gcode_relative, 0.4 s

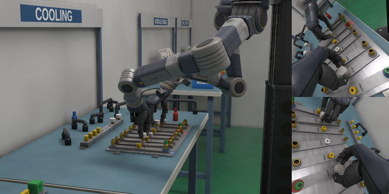R 396 -4 54, 0 0 -100, 83 56 0, 31, tips 14 24 124, 24 69 125, 6 70 125, -10 40 63, -22 40 56. L 445 197 56, 0 1 -100, 23 97 1, 31, tips 15 -24 124, 24 -70 125, 7 -69 125, -10 -41 63, -21 -39 57. Base. Camera 379 1584 440, 4 -98 -18, -100 -4 0

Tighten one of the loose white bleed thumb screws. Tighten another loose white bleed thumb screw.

T1 G91 G1 X-0.4 Y-1.5 Z0.7 A0.0 B-0.1 C38.2 S31.6
T1 M100 (ring) 0.1 0.9 1.5
T1 M100 (little) -0.7 0.2 1.2
T2 G91 G1 X-0.8 Y0.2 Z0.2 A0.1 B-0.6 C38.6 S30.6
T2 M100 (ring) 0.1 -0.2 1.0
T2 M100 (little) -0.4 0.0 1.1
